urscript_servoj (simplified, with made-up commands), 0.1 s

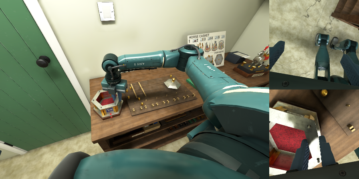R joints 86 36 -91 103 -94 87 107, 450 -131 86, 0 0 -100, -65 -76 0, 20. L joints -7 130 21 133 127 -71 47, 304 263 233, 1 0 -100, 0 -100 0, 110. Torso joints 372. Base. Head -29 43. Camera 101 -41 484, 63 -36 -69, -49 -87 0
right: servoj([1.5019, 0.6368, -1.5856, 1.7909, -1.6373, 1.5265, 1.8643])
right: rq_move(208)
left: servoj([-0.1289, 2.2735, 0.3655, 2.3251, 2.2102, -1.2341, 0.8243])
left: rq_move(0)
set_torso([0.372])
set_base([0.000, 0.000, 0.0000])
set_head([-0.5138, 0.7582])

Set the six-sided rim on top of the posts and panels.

right: servoj([1.5004, 0.6366, -1.5868, 1.7907, -1.6392, 1.5248, 1.8556])
right: rq_move(175)
set_base([0.000, 0.000, -0.0001])
